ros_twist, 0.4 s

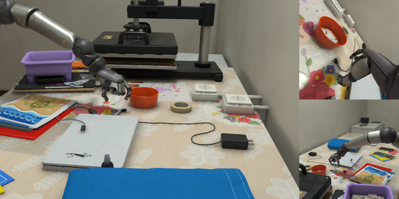R 554 -492 51, 1 -11 -99, 61 -79 10, 40, tips 13 2 101, 13 73 97, 5 37 62, -8 34 56. Camera 5 -1340 430, 59 72 -35, 78 -63 2

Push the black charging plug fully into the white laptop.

twist: {linear: {x: 0.004, y: -0.002, z: -0.008}, angular: {x: 0.03, y: 0.00, z: -0.10}}
gripper: {position: 0.017}
thumb: {thumb_x: 0.003, thumb_y: 0.032, thumb_z: -0.012}
index: {index_x: 0.003, index_y: -0.028, index_z: -0.005}
middle: {middle_x: 0.000, middle_y: 0.000, middle_z: 0.000}
ring: {ring_x: 0.000, ring_y: 0.000, ring_z: 0.000}
